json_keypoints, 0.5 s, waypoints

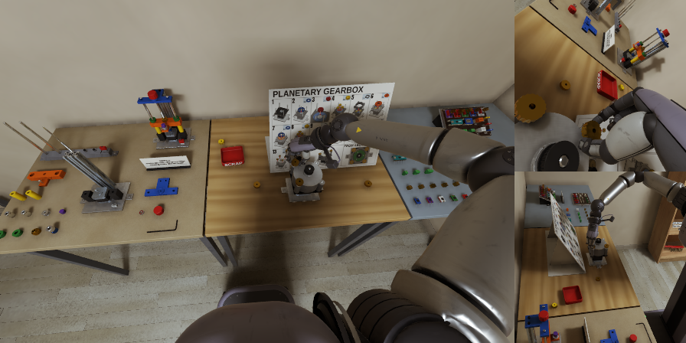R 511 -157 125, 0 0 -100, 40 92 0, 12, tips 13 22 104, 13 55 105, 5 37 61, -8 34 54. Base. Camera 122 -7 669, 55 -4 -83, -7 -100 0
{"arm": {"points": [510.8, -157.6, 244.7, 504.3, -171.8, 124.6, 517.0, -142.9, 124.7], "thumb": [12.8, 21.7, 104.3], "index": [12.7, 55.2, 105.4], "middle": [5.4, 36.6, 61.4], "ring": [-8.3, 33.7, 54.3]}, "base": [0.0, 0.0, 0.000]}

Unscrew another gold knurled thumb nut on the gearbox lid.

{"arm": {"points": [509.2, -157.4, 244.6, 512.0, -168.1, 124.7, 507.1, -148.7, 124.5], "thumb": [13.1, 31.9, 102.0], "index": [13.8, 45.8, 102.8], "middle": [5.5, 36.6, 56.0], "ring": [-8.3, 33.7, 50.8]}}
